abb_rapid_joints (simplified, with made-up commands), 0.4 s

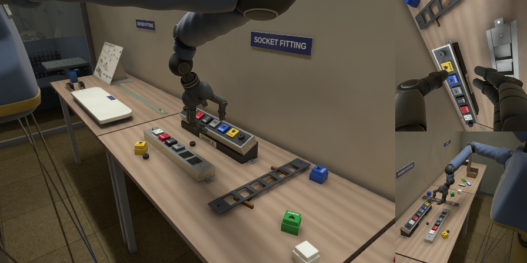R joints 85 47 -108 124 -63 -41 2, 693 -204 962, 46 2 -89, -83 37 -42, 56, tips 0 -40 176, 15 38 178, -15 38 178. Torso joints 856. Base. Camera 92 -992 1396, 51 75 -43, 82 -58 -4
MoveAbsJ [85.1,46.9,-108.3,124.0,-63.1,-41.2,2.1], v10, fine, tool0;
g_MoveTo 55.5;
Set_thumb [0.0,-39.7,176.4];
Set_index [15.2,38.4,178.3];
Set_middle [-15.2,38.3,177.8];
Set_torso [856.3];
Set_base [0.0,0.0,0.0];

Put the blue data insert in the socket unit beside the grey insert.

MoveAbsJ [84.6,52.6,-106.7,117.5,-59.2,-39.6,4.7], v300, fine, tool0;
g_MoveTo 55.6;
Set_thumb [0.0,-39.4,176.4];
Set_index [15.2,38.7,178.4];
Set_middle [-15.2,38.0,177.9];
Set_torso [855.2];
